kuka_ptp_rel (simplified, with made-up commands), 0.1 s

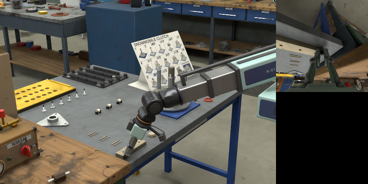R joints -50 77 87 88 -11 -54 25, 527 525 38, 36 21 -91, -50 87 0, 10. Torso joints 701. Base. Camera -333 1516 795, 59 -72 -36, -78 -62 -2

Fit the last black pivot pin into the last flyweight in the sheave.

PTP_REL {A1 0.12, A2 0.84, A3 -1.9, A4 -1.9, A5 0.17, A6 -0.80, A7 -0.33}
GRIP(0.0)
